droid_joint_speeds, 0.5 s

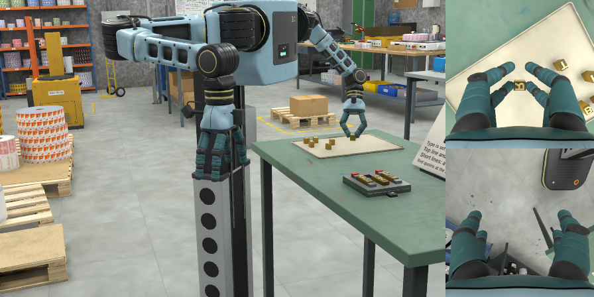R joints 90 146 -102 138 -99 82 82, 150 -480 1071, 0 0 -100, 0 100 0, 112, tips 19 -66 131, 19 66 131, -19 66 131, -19 -66 131. L joints 72 110 -122 93 127 -52 -33, 193 509 926, 7 -42 -90, -98 -18 0, 14, tips 19 15 131, 19 -15 131, -19 -17 132, -19 17 132. Torso joints 856. Base. Camera 627 -1361 1369, -46 85 -25, 88 46 -4

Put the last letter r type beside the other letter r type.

[0.00, 0.00, 0.00, 0.00, 0.00, 0.00, 0.00, 0.00, 0.000, 0.000, 0.000, 0.000, 0.000, 0.000, 0.000, 0.000, 0.000, 0.000, 0.000, 0.000, -0.14, -0.43, 0.39, 0.57, -0.79, -0.37, 0.08, 0.87, 0.000, 0.000, 0.000, 0.000, 0.000, 0.000, 0.000, 0.002, -0.002, 0.000, -0.003, 0.000, 0.000, 0.000, 0.000, 0.000]
